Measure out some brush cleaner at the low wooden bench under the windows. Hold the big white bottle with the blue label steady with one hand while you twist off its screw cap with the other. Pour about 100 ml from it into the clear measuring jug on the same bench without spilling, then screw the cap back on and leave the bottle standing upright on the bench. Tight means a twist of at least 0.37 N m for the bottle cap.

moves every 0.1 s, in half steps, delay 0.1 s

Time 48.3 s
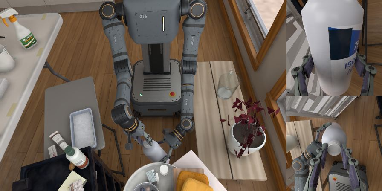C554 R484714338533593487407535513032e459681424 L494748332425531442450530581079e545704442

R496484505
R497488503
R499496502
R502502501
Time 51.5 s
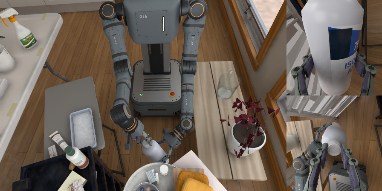C554 R484713338534593486407536512032e458681424 L493746331424530442450531581079e545704442

R500498504
R504502502
R504506502
R504510500
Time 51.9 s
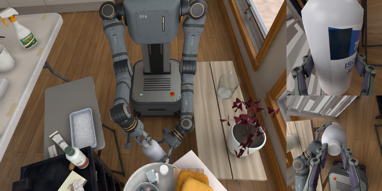C554 R484713338534593487407535513032e459681424 L493746332424530442450530581079e545704442

R506512500
R504512500
R504506502
hold
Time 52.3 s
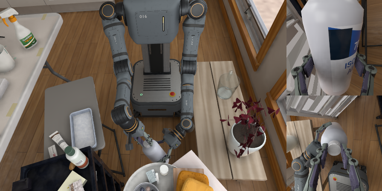C554 R485715338534593487407536513032e459681424 L493746332424530442450530581079e545704442

hold
hold
hold
R502500501513542495500
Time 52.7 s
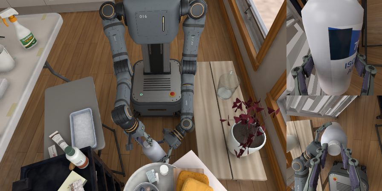C554 R485715338534593487407536513032e459681424 L493746331424530442450530581079e545704442

R502500501529584488500
R502500501542618483500
R502500501546630483500
R502500501547632481500
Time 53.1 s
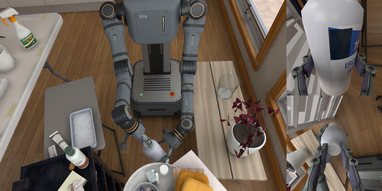C554 R485715338534593487432534564032e459681424 L493746331424530442450530581079e545704442

R502502501547634481500
R502502501549634482500
R502502501549634482500
R500500500549634482500
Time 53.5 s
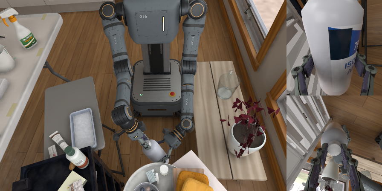C554 R485715337534593487499514599032e459680424 L493746332424530442450530581079e545704442

R500500500549634482500
R500500500549634482500
R500502500549634482500
R499502502549634482500
